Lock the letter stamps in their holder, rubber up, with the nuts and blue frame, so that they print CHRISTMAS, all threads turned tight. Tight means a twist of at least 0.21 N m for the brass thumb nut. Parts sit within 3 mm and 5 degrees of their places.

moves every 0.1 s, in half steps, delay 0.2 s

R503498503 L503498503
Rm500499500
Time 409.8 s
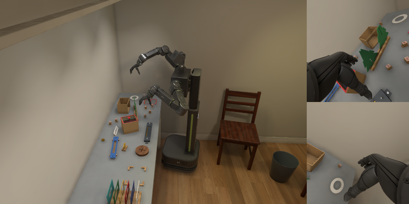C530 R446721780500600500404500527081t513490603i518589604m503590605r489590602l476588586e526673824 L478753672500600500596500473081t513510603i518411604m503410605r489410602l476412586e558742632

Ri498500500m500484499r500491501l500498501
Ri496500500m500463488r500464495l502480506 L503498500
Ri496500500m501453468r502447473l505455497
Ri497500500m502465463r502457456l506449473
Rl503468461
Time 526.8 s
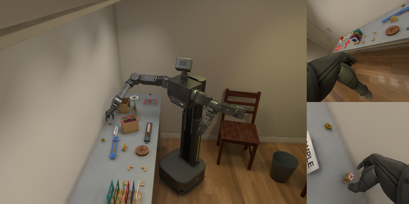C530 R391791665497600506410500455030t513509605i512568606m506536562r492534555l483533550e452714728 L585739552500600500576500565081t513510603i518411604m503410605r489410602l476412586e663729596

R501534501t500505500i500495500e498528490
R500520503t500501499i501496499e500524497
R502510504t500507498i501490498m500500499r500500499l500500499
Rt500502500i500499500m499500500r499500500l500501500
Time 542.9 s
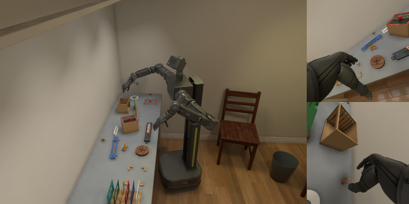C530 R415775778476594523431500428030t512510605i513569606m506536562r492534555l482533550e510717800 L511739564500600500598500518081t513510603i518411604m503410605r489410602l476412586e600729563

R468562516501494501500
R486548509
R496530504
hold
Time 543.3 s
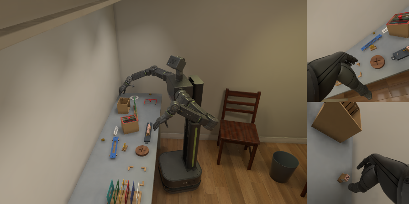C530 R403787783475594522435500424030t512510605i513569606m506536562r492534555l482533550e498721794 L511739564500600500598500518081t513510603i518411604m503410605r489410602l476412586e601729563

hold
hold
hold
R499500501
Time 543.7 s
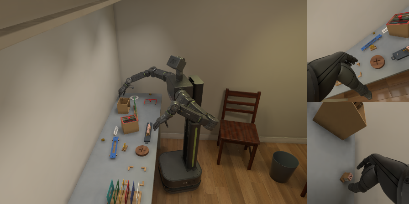C530 R403791783474594522435500424030t512510605i513569606m506536562r492534555l482533550e496722793 L511739564500600500598500518081t513510603i518411604m503410605r489410602l476412586e601729563

R496502502
R496502502500502500500
hold
hold
hold
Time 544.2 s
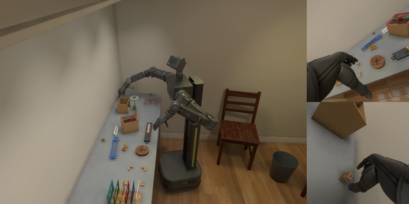C530 R402791783474594522435500424030t512510605i513569606m506536562r492534555l482533550e495723792 L511739564500600500598500518081t513510603i518411604m503410605r489410602l476412586e601729563

R500514500t501503500i500497500
R496528502t501509500i500492500
R496540502501500501500t500512500i500488500
R499542501t500511500i500488500
R501532501t500502499i500496499
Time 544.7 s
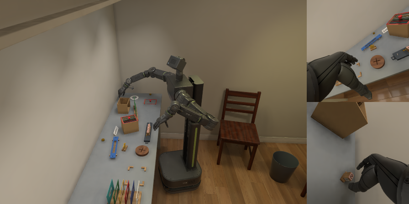C530 R401793783474594522435500424026t513513605i513565606m506536562r492534555l482533550e495724791 L511739564500600500598500518081t513510603i518411604m503410605r489410602l476412586e601729563

R503520500t500508498i501490497m500500498r500500499l500500499
R501508501t500503500i500498500m499500500r500499500l500500501
Rt500504499i500495499l500501500
Rt501509498i501490497m500500498r500500498l500501498
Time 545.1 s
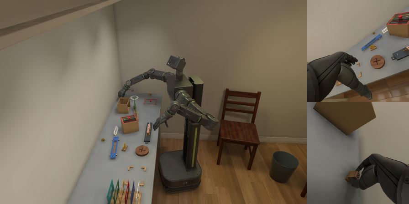C530 R401799784474594523435500424011t513522604i513554605m506536562r492534555l482533550e493727790 L511739564500600500598500518081t513510603i518411604m503410605r489410602l476412586e601729563

R501500499t502514495i503484494
Rm500500497r500500497
Rt502515496i503485495m500500497r500500498l500500498
R503490500r500500498e499488501 L496500504
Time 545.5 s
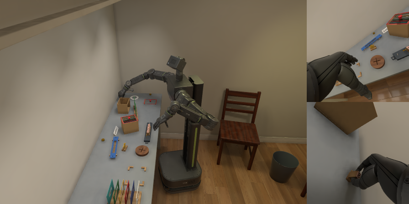C530 R401800784474594523435500424007t513524604i513552604m505536560r492534554l482534548e493728789 L511739564500600500598500518081t513510603i518411604m503410605r489410602l476412586e601729563

R503474500m500500497r500500498l500500498 L482500510500502500500
R503448500500502500500i501486495r500500498 L461500521500504500500
R507418498500504500500t501512496i500487495m500500497r500500498l500501498 L436500533500508500500e433484460
R518396493500506500500t502510497i500489496r500500498 L416498541500510500500e410482452
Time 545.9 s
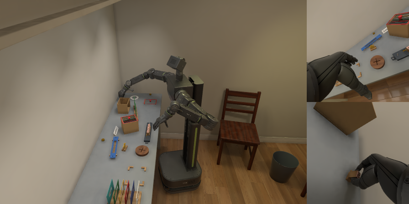C530 R401799783474594523435500424007t513524604i515552605m505536557r492534551l482534546e493726790 L510739564500600500598500518081t513510603i518411604m503410605r489410602l476412586e600729562

R535384486500508500500t501509497i500490497l500501498 L402498550500512500500e391472451
R553386479499508501500t501509498i501492498m500501499r499501498 L394498553500512503500e386460457
R570390473497508500500t501508498m500501499 L391498556500514503500e386448466
R583398468499510499500 L390498558500514503500
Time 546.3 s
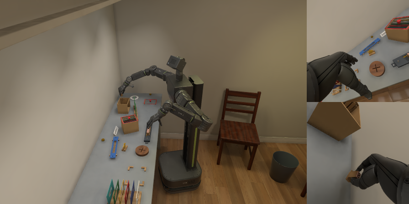C530 R403783783474594524433500426008t513524604i513552605m505536554r492534549l482535544e499718794 L497740570501600500599499513081t513510603i518411604m503410605r489410602l476412586e586725555

R593406464499510499500t501507499i501493498r500501499 L390498558499514501500
R595416464500510500500t500506499i501494498 L395498555499512501500
R591426465500508500500t500505499r500501500 L403498549500510503500
R577438471500506500500t500504499i501496499m500500501r500501501 L420500540500508503500
